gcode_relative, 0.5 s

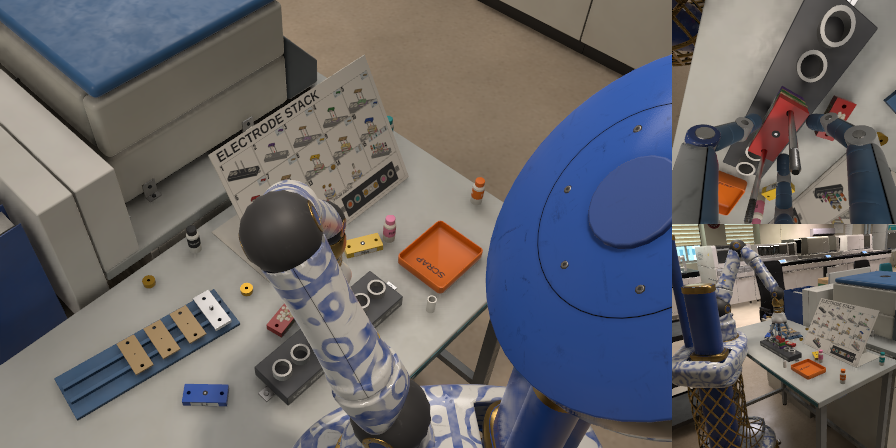R 127 -306 939, -2 -1 -100, 66 -75 -1, 57, tips 0 -37 147, 32 19 147, -32 18 146. Base. Camera 173 466 2111, -5 -64 -77, -100 8 0

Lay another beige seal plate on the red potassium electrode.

G91 G1 X8.2 Y0.3 Z80.4 A-0.2 B-0.2 C1.5 S59.5
M100 (index) 0.9 0.0 -0.3
M100 (middle) -1.1 0.9 0.1
